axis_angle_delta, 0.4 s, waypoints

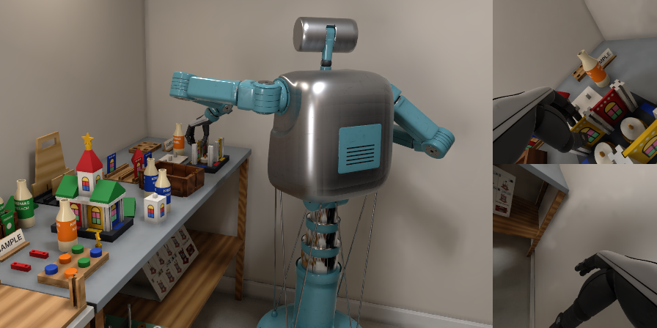R 249 -350 0, -9 0 -100, 100 0 -9, 96, tips 15 -12 123, 21 106 124, 4 106 125. L 536 266 100, 3 3 -100, -74 -68 -4, 22, tips 15 -28 124, 22 -65 126, 4 -65 126. Base. Camera -1279 1075 664, 82 -48 -31, -49 -87 4

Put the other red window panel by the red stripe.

right position: 0.0 0.0 0.0
left position: -0.6 2.2 3.3; gripper: 2.2; thumb: 0.0 0.0 0.0; index: 0.0 0.0 0.0
base: 0.0 0.0 0.0
